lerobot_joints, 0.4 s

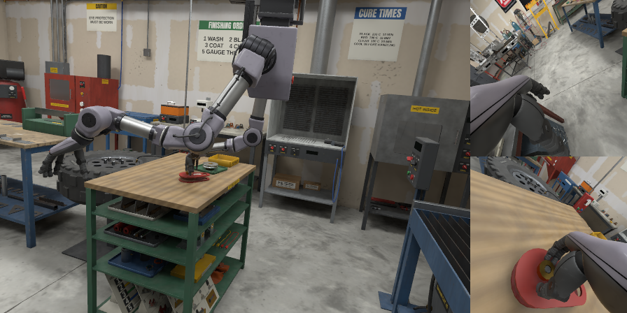R joints -1 1 77 -35 -62 76, 425 -361 52, -1 1 -100, 47 -88 -2, 45, tips 15 17 124, 23 77 126, 5 76 125, -13 77 122, -34 77 110. L joints 21 21 81 23 -66 -4, 592 425 220, 0 0 -100, -100 0 0, 96, tips 15 12 123, 26 -105 124, 5 -106 125, -16 -106 122, -40 -102 103. Torso joints 700. Base. Camera -73 1285 536, 14 -97 -21, -98 -16 9
{"right_j1.pos": -1.1, "right_j2.pos": 0.6, "right_j3.pos": 76.7, "right_j4.pos": -35.4, "right_j5.pos": -62.0, "right_j6.pos": 75.5, "right_grip.pos": 46, "right_thumb_x.pos": 15.0, "right_thumb_y.pos": 16.8, "right_thumb_z.pos": 124.0, "right_index_x.pos": 23.2, "right_index_y.pos": 76.7, "right_index_z.pos": 125.7, "right_middle_x.pos": 5.0, "right_middle_y.pos": 76.2, "right_middle_z.pos": 125.2, "right_ring_x.pos": -13.5, "right_ring_y.pos": 77.0, "right_ring_z.pos": 121.9, "right_little_x.pos": -34.4, "right_little_y.pos": 77.2, "right_little_z.pos": 109.6, "left_j1.pos": 21.3, "left_j2.pos": 21.4, "left_j3.pos": 81.0, "left_j4.pos": 22.5, "left_j5.pos": -66.0, "left_j6.pos": -3.6, "left_grip.pos": 100, "left_thumb_x.pos": 15.0, "left_thumb_y.pos": 12.0, "left_thumb_z.pos": 123.1, "left_index_x.pos": 25.9, "left_index_y.pos": -105.4, "left_index_z.pos": 124.4, "left_middle_x.pos": 5.0, "left_middle_y.pos": -106.2, "left_middle_z.pos": 125.3, "left_ring_x.pos": -16.1, "left_ring_y.pos": -106.3, "left_ring_z.pos": 121.7, "left_little_x.pos": -39.7, "left_little_y.pos": -102.0, "left_little_z.pos": 103.2, "t1.pos": 700.4, "forward.pos": 0.0, "left.pos": 0.0, "turn_left.pos": 0.0}

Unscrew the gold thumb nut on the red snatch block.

{"right_j1.pos": 16.8, "right_j2.pos": -1.5, "right_j3.pos": 54.7, "right_j4.pos": -33.6, "right_j5.pos": -90.9, "right_j6.pos": 122.7, "right_grip.pos": 47, "right_thumb_x.pos": 15.0, "right_thumb_y.pos": 16.1, "right_thumb_z.pos": 124.1, "right_index_x.pos": 23.3, "right_index_y.pos": 76.5, "right_index_z.pos": 125.7, "right_middle_x.pos": 5.0, "right_middle_y.pos": 77.0, "right_middle_z.pos": 125.2, "right_ring_x.pos": -13.6, "right_ring_y.pos": 77.0, "right_ring_z.pos": 121.8, "right_little_x.pos": -34.3, "right_little_y.pos": 77.4, "right_little_z.pos": 109.5, "left_j1.pos": 21.4, "left_j2.pos": 21.3, "left_j3.pos": 81.0, "left_j4.pos": 22.6, "left_j5.pos": -66.0, "left_j6.pos": -3.6, "left_grip.pos": 100, "left_thumb_x.pos": 15.0, "left_thumb_y.pos": 12.0, "left_thumb_z.pos": 123.1, "left_index_x.pos": 25.9, "left_index_y.pos": -105.4, "left_index_z.pos": 124.4, "left_middle_x.pos": 5.0, "left_middle_y.pos": -106.2, "left_middle_z.pos": 125.3, "left_ring_x.pos": -16.1, "left_ring_y.pos": -106.3, "left_ring_z.pos": 121.7, "left_little_x.pos": -39.7, "left_little_y.pos": -102.0, "left_little_z.pos": 103.2, "t1.pos": 700.5, "forward.pos": -0.1, "left.pos": -0.2, "turn_left.pos": 0.0}
